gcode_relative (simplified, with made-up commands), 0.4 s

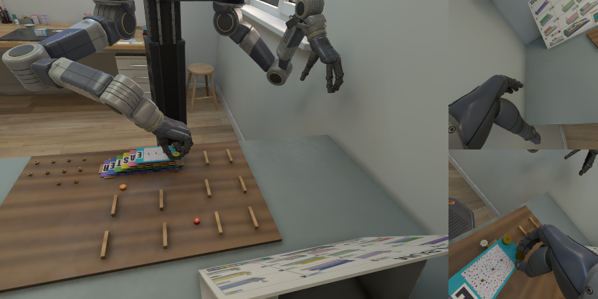R 481 -155 873, 0 0 -100, -6 100 0, 16, tips 14 31 125, 24 62 126, 6 63 126, -10 40 66, -21 39 59. L 495 337 1032, 4 1 -100, -99 -10 -4, 96, tips 15 12 123, 21 -106 124, 4 -106 125, -13 -107 122, -28 -104 102. Base. Camera 1000 -305 1311, -67 41 -62, 47 88 8

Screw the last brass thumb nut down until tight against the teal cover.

T1 G91 G1 X-1.0 Y0.3 Z-0.4 A-0.2 B0.0 C-37.7 S0.1
T1 M100 (thumb) 1.4 11.2 -3.7
T1 M100 (index) -0.8 -4.3 -2.8
T1 M100 (middle) 0.1 -5.1 -3.0
T1 M100 (ring) 0.2 0.0 -4.3
T1 M100 (little) 0.6 -0.1 -2.6
